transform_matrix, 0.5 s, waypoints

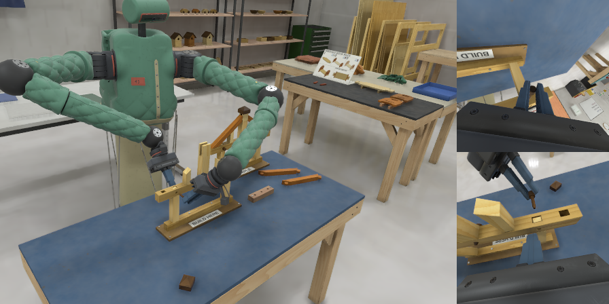R 733 -29 922, 65 22 -73, 32 -95 0, 0. L 851 -5 924, -35 -58 -73, 28 -81 51, 13. Base. Camera 1867 -349 1651, -81 39 -44, 40 91 8
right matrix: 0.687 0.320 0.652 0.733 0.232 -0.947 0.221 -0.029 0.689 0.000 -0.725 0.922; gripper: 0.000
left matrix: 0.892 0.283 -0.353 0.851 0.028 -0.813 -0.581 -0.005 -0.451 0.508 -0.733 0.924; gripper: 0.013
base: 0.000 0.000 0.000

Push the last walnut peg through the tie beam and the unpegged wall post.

right matrix: 0.677 0.324 0.661 0.733 0.232 -0.946 0.226 -0.028 0.698 0.001 -0.716 0.922
left matrix: 0.891 0.283 -0.355 0.844 0.028 -0.815 -0.578 -0.009 -0.453 0.505 -0.735 0.920; gripper: 0.000
base: 0.000 0.001 -0.001
